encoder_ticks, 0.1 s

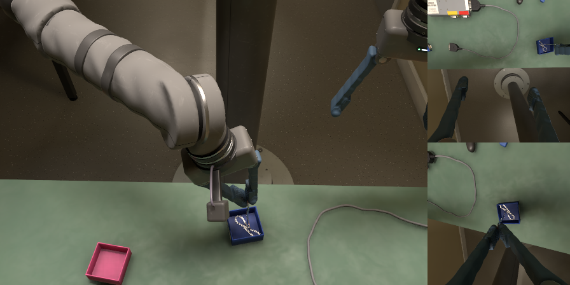R joints 81 7 -89 76 -109 89 -167, 512 118 105, -16 31 -94, 42 -84 -35, 0. L joints 104 68 -93 128 -118 117 -155, 391 298 241, 0 0 -100, 7 -100 0, 124. Camera 839 155 675, -59 -17 -79, -27 96 0
2968,2130,1034,2910,807,3059,150,0,3235,2824,993,3505,702,3376,285,124

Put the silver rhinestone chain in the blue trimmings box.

2929,2111,1019,2867,795,3022,136,0,3235,2824,993,3504,702,3376,285,124
